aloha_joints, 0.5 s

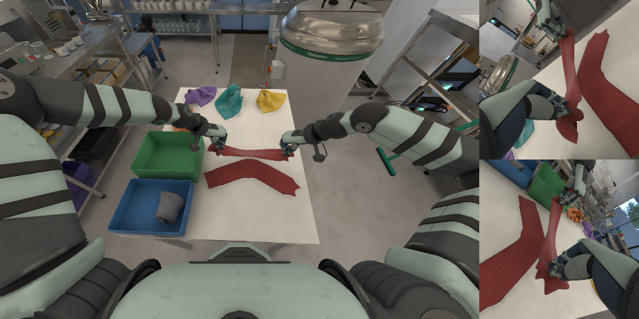R joints 107 58 77 112 51 -10 -89, 478 -173 931, 0 0 -100, 54 84 0, 0, tips 11 33 105, 19 42 105, 3 43 106, -10 38 102. L joints 131 23 31 104 6 -17 -66, 509 75 928, -1 0 -100, -45 89 1, 0, tips 12 -34 105, 18 -45 106, 1 -42 105, -11 -38 102. Torso joints 690. Base. Head 0 56. Camera 125 -1 1411, 56 0 -83, 0 -100 0
[2.289, 0.409, 0.540, 1.816, 0.097, -0.294, -1.153, 0.00, 0.012, -0.034, 0.105, 0.018, -0.045, 0.106, 0.001, -0.042, 0.105, -0.011, -0.038, 0.102, 1.861, 1.019, 1.350, 1.954, 0.884, -0.169, -1.547, 0.00, 0.011, 0.033, 0.105, 0.019, 0.042, 0.105, 0.003, 0.043, 0.106, -0.010, 0.038, 0.102, 0.690, 0.000, 0.000, 0.000, 0.000, 0.978]

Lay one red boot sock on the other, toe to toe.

[2.252, 0.444, 0.501, 1.990, 0.069, -0.097, -1.190, 0.00, 0.018, -0.074, 0.081, 0.015, -0.020, 0.094, 0.004, -0.032, 0.099, -0.011, -0.038, 0.102, 1.734, 1.127, 1.354, 2.140, 0.818, -0.003, -1.529, 0.00, 0.018, 0.073, 0.081, 0.014, 0.018, 0.093, 0.004, 0.031, 0.099, -0.010, 0.039, 0.102, 0.691, 0.000, 0.000, 0.000, 0.000, 0.978]
